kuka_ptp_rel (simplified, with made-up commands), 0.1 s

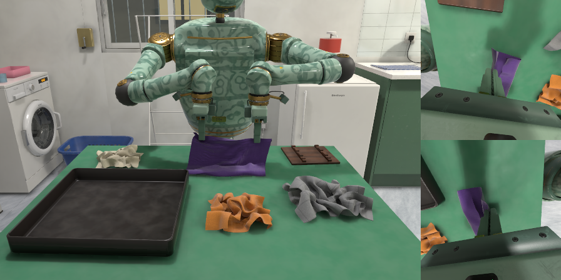R joints 73 17 -68 105 122 -140 43, 436 -45 103, -1 -1 -100, -100 -1 1, 2. L joints 90 38 -89 114 116 -108 21, 436 140 97, 0 0 -100, 100 0 0, 2. Torso joints 282. Base. Camera 1461 57 479, -93 -7 -36, -7 100 -1

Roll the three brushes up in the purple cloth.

R: PTP_REL {A1 0.54, A2 -0.46, A3 0.36, A4 -2.39, A5 -0.63, A6 0.54, A7 -2.30}
R: GRIP(2.0)
L: PTP_REL {A1 0.03, A2 -0.55, A3 0.40, A4 -2.24, A5 0.30, A6 -0.20, A7 -1.63}
L: GRIP(2.0)
